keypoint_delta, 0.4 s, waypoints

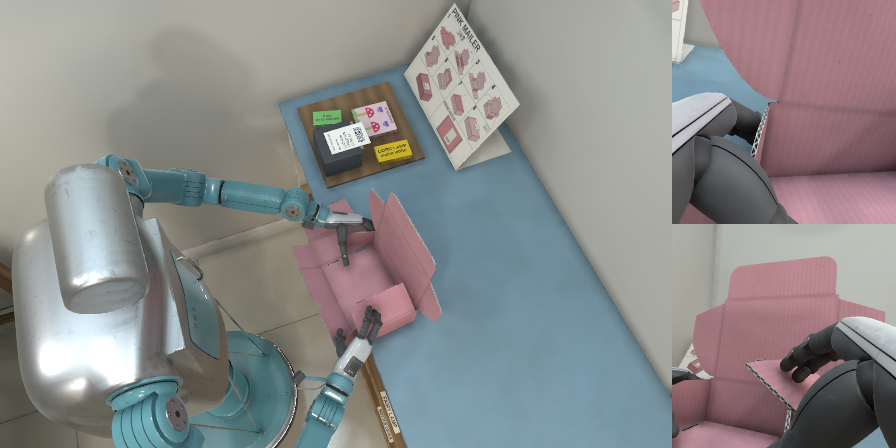R -4 1264 360, 2 49 87, 73 -61 33, 86, tips 15 -4 124, 21 97 125, 4 97 125. L 25 1329 572, 43 56 -71, -87 7 -48, 96, tips 15 12 123, 21 -106 124, 4 -106 126. Base. Camera 1354, -4 90 44, 100 4 0

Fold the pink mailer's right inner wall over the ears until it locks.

R500500500503497502497503499t500500500i500500500m500498500 L497508495505504503504496503t500500500i500499500m500500500 B500500500
